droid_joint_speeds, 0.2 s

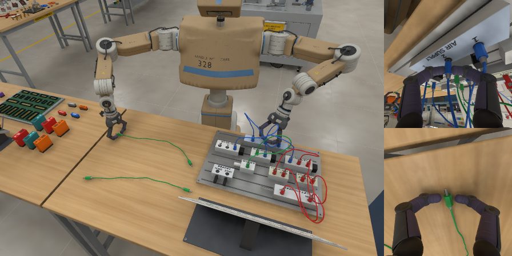R joints 99 61 -125 85 -62 6 -44, 370 -489 -2, 0 0 -100, -94 35 0, 24, tips 0 -20 129, 0 20 130. L joints 102 64 -120 128 -43 -15 12, 365 259 60, 32 -34 -88, 70 71 -2, 7, tips 0 13 130, 0 -11 131. Torso joints 474. Base. Camera 1178 94 871, -72 -16 -68, -18 98 -4

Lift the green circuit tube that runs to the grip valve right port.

[0.00, 0.00, 0.00, 0.00, 0.00, 0.00, 0.00, 0.86, 0.000, 0.000, 0.000, 0.000, 0.000, 0.000, -0.14, 0.05, -0.02, -0.04, 0.18, -0.06, -0.18, 1.00, 0.000, 0.000, 0.000, 0.000, 0.000, 0.000, 0.000, 0.000, 0.000, 0.00]
